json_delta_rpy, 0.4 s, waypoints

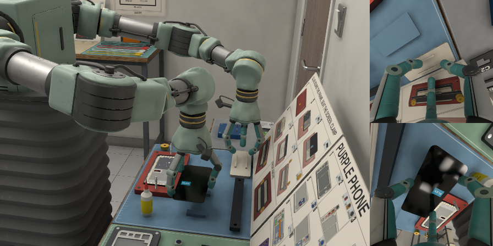R 488 -116 61, 0 0 -100, -100 2 0, 103, tips 0 -48 149, 55 36 147, -55 36 146. L 604 113 49, 0 0 -100, 0 100 0, 42, tips 0 29 146, 25 -15 146, -25 -15 146. Base. Camera 610 -965 583, -15 91 -40, 99 17 2

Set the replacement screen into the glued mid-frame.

{"right": {"position": {"x": -69.3, "y": 81.5, "z": 11.0}, "rotation": {"roll": 0.0, "pitch": 0.0, "yaw": 0.6}, "grip": 0.62, "thumb": {"thumb_x": 0.0, "thumb_y": 8.9, "thumb_z": -1.1}, "index": {"index_x": -0.2, "index_y": -4.2, "index_z": 0.4}, "middle": {"middle_x": 0.1, "middle_y": -4.2, "middle_z": 0.4}}, "left": {"position": {"x": 0.1, "y": 0.4, "z": -0.2}, "thumb": {"thumb_x": 0.0, "thumb_y": 0.3, "thumb_z": 0.1}, "index": {"index_x": 0.3, "index_y": -0.2, "index_z": 0.1}, "middle": {"middle_x": -0.4, "middle_y": -0.1, "middle_z": 0.1}}, "base": {"forward": 0.0, "left": -0.1, "turn_left": 0.0}}
